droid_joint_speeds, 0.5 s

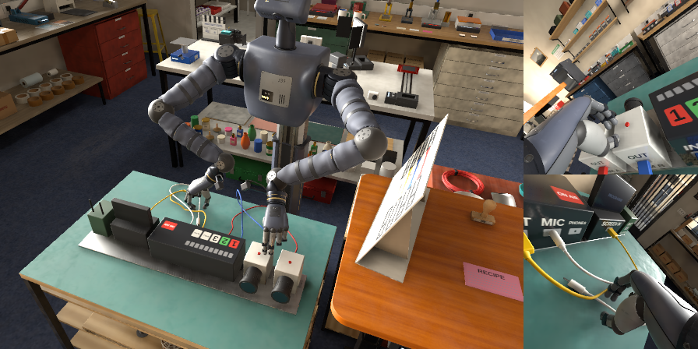R joints 64 28 -110 107 37 -100 150, 423 -159 19, 1 1 -100, 52 -85 0, 25, tips 15 27 124, 24 67 126, 7 68 125, -10 40 66, -21 40 60. L joints 86 35 -125 109 -163 82 -54, 567 206 119, 32 13 -94, -86 -38 -35, 15, tips 14 -33 124, 24 -62 125, 6 -62 126, -10 -40 66, -21 -39 60. Torso joints 793. Base. Camera 1264 497 979, -72 -34 -60, -45 89 4

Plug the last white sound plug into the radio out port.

[0.00, -0.11, 0.06, -0.21, 0.03, 0.05, -0.10, 0.73, 0.000, 0.000, 0.000, 0.000, 0.000, 0.000, 0.000, 0.000, 0.000, 0.000, 0.000, 0.000, 0.000, 0.000, 0.000, 0.00, 0.00, 0.00, 0.00, 0.00, 0.00, 0.00, 0.63, 0.000, 0.000, 0.000, 0.000, 0.000, 0.000, 0.000, 0.000, 0.000, 0.000, 0.000, 0.000, 0.000, 0.000, 0.000, 0.000, 0.000, 0.000, 0.000]
